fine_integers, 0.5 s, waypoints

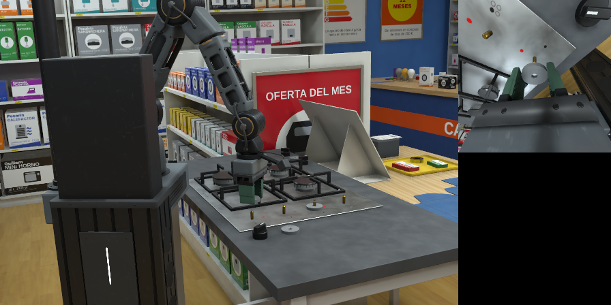R -8 -312 69, 0 0 -100, -95 31 0, 42. Base. Camera -1248 -454 470, 96 15 -22, 14 -99 -5
-751,-31220,6856,-18421,25389,31,4180,0,0,0

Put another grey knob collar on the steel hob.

-686,-31189,2308,-18426,25396,16,2971,0,-3,2
